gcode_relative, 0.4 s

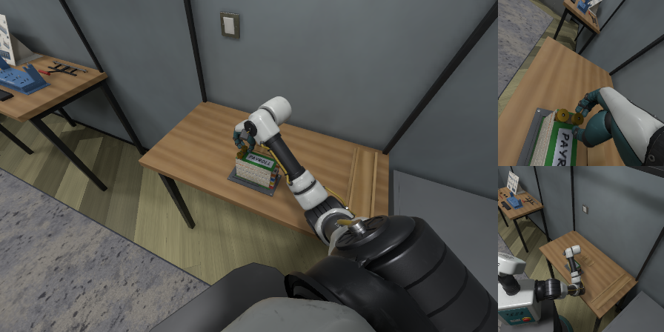R 509 -346 135, -1 -1 -100, 98 21 -1, 25, tips 14 28 124, 24 69 125, 6 67 124, -9 40 60, -21 39 55. Base. Head -34 49. Camera 75 -60 661, 52 -36 -77, -56 -83 1

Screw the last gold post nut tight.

G91 G1 X1.5 Y0.9 Z-0.2 A0.4 B0.3 C45.4 S20.3
M100 (thumb) 0.4 3.4 0.5
M100 (index) 0.2 -2.4 0.0
M100 (middle) 0.1 -3.0 1.0
M100 (ring) -1.0 -0.1 4.4
M100 (little) -0.2 0.0 4.3
